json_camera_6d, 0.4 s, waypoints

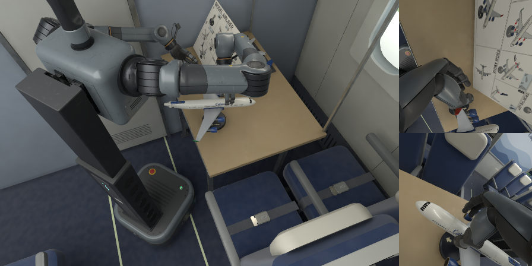R 126 -164 1182, 5 55 84, 3 84 -55, 58, tips 17 9 124, 27 84 125, 6 84 124, -13 40 67. L -20 -349 1369, 83 51 -21, 2 -41 -91, 17, tips 17 -30 124, 25 -63 125, 6 -63 124, -13 -40 67. Base. Camera 1939, -6 -55 -84
{"right": {"position": [0.126, -0.164, 1.182], "rotation": [0.998, -0.052, -0.031, 0.026, 0.835, -0.549], "gripper": 0.058, "thumb": [0.017, 0.009, 0.124], "index": [0.027, 0.084, 0.125], "middle": [0.006, 0.084, 0.124], "ring": [-0.013, 0.040, 0.067]}, "left": {"position": [-0.020, -0.349, 1.369], "rotation": [0.550, -0.758, 0.351, 0.023, -0.406, -0.913], "gripper": 0.017, "thumb": [0.017, -0.030, 0.124], "index": [0.025, -0.063, 0.125], "middle": [0.006, -0.063, 0.124], "ring": [-0.013, -0.040, 0.067]}, "base": [0.000, 0.000, 0.000]}

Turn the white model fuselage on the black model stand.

{"right": {"position": [0.128, -0.142, 1.212], "rotation": [0.998, -0.057, -0.039, 0.026, 0.834, -0.551], "gripper": 0.058, "thumb": [0.017, 0.011, 0.124], "index": [0.027, 0.083, 0.125], "middle": [0.006, 0.082, 0.124], "ring": [-0.013, 0.040, 0.067]}, "left": {"position": [-0.020, -0.349, 1.369], "rotation": [0.550, -0.758, 0.351, 0.023, -0.406, -0.914], "gripper": 0.017, "thumb": [0.017, -0.030, 0.124], "index": [0.025, -0.063, 0.125], "middle": [0.006, -0.064, 0.125], "ring": [-0.013, -0.040, 0.067]}, "base": [0.000, 0.000, 0.000]}
